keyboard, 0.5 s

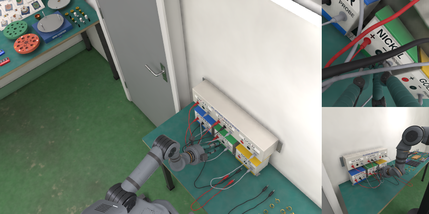R 76 1700 946, 70 48 53, 39 -88 28, 15. Base. Camera 2564, -11 80 59, 99 14 0

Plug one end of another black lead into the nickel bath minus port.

> d5 f1 w3 x15
